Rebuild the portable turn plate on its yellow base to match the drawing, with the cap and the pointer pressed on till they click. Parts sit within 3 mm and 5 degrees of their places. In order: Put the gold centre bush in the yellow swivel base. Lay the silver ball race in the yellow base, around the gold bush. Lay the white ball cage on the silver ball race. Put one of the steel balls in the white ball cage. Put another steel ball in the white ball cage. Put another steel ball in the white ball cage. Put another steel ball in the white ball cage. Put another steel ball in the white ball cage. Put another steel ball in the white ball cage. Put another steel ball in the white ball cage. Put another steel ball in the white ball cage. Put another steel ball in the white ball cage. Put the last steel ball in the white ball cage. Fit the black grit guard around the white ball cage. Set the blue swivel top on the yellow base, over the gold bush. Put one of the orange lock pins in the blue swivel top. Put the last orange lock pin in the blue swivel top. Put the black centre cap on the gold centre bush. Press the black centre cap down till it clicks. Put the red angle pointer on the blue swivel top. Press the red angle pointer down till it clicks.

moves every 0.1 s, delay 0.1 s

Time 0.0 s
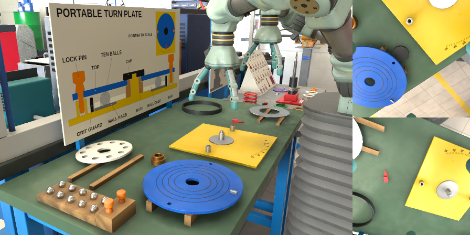C518 R580542529500600500434500424142t500418647i571541647m429541647e624501581 L530554464500600500565500576142t500582647i571459647m429459647e562483402

R502499500 L502498500
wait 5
L502498500
L503497500
hold
hold
hold
hold
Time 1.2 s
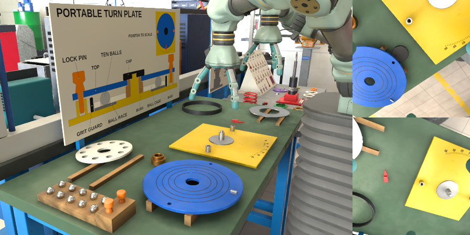C518 R580542529500600500434500424142t500418647i571541647m429541647e624501581 L530554464500600500565500576142t500582647i571459647m429459647e562483402

hold
L501499498501498501500
L500499496501495501500
L499499493502492501500
L498499491503490501500
L497499488505487501500e502516483
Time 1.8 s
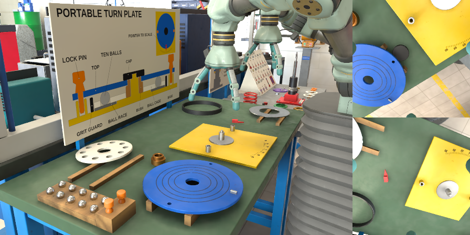C518 R580542529500600500434500424142t500418647i571541647m429541647e624501581 L529554462499600502560499580142t500582647i571459647m429459647e563485399

L496501487506484502500e502521479
L495502486507481501500e502525476
L495504486507478501500e501528476
L495505487508476500500e500532476
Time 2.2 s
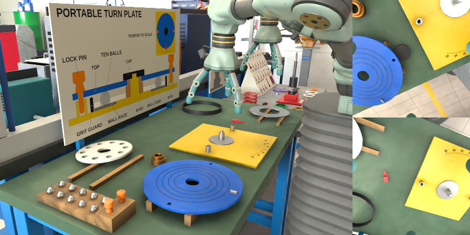C518 R580542529500600500434500424142t500418647i571541647m429541647e624501581 L528554458498600508546494589142t500582647i571459647m429459647e564490393

L495507489510475500500e500536476
L495509492511474499500e499541477
L495511496512473498500e497545480
L495513501512472497500e494549484
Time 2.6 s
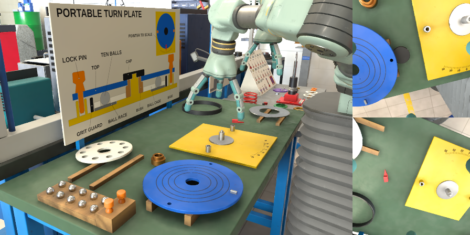C518 R580542529500600500434500424142t500418647i571541647m429541647e624501581 L525558455494598520516482597142t500582647i571459647m429459647e564505383

L495514507513472495500e490552489
L495514514514472494500e487553495
L496513522514473493500e483555501
L498511528513475493500e479554508
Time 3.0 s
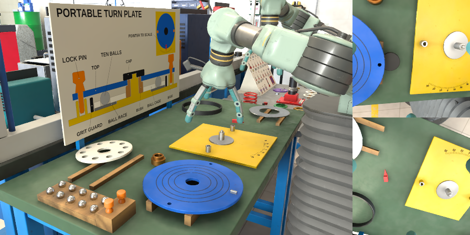C518 R580542529500600500434500424142t500418647i571541647m429541647e624501581 L523562458492595531488469594142t500582647i571459647m429459647e562517380

L500508533512477492500e477551515
L504505536511479491500e475545520
Re499499499 L508503536508482490500e475537525
L512501534505484489500e475527526
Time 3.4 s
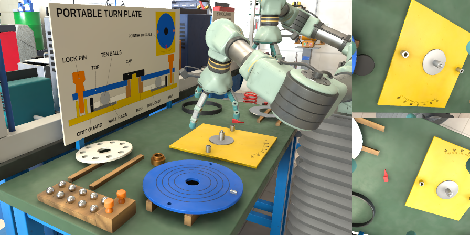C518 R580542529500600500434500424142t500418647i571541647m429541647e624501581 L523565469492591541461459583142t500582647i571459647m429459647e556533383

L516499531502487489500e476519529
L520497526498489489500e477511528
L522496521496491490500e480503526
L524496516493493490500e481497526
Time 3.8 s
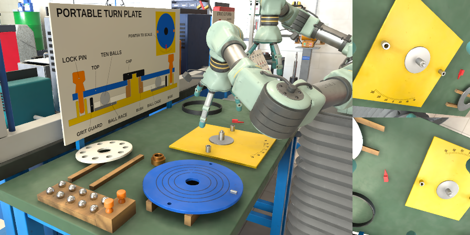C518 R580542529500600500434500424142t500418647i571541647m429541647e624501581 L529565479498591541443465575142t500582647i571459647m429459647e547541394

L524495511492493491500e484493523
L523493508490493492500e484489522
L522492506490493494500e486487521
Re499501499 L521491504489493495500e487485521
